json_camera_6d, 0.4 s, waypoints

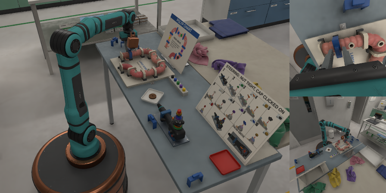R -107 -330 1839, 1 78 63, 93 -24 29, 28. Base. Camera 1848, 0 -78 -63
{"arm": {"position": [-0.107, -0.330, 1.839], "rotation": [-0.378, -0.580, 0.721, 0.926, -0.244, 0.289], "gripper": 0.028}, "base": [0.000, 0.000, 0.000]}

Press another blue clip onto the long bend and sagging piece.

{"arm": {"position": [-0.111, -0.358, 1.836], "rotation": [-0.473, -0.539, 0.697, 0.881, -0.305, 0.362], "gripper": 0.028}, "base": [0.000, 0.000, 0.000]}
